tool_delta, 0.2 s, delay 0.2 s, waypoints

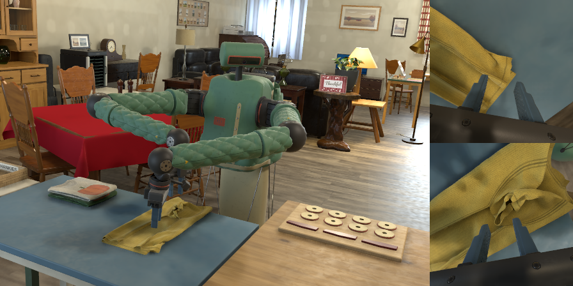R -114 639 1665, 0 100 0, 74 0 67, 37. L -154 636 1392, -6 100 5, -9 4 -100, 43. Base. Camera 746, 2 25 97, 100 -6 0

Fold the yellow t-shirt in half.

R490510514500500486500 L491506512503500516500 B500500499
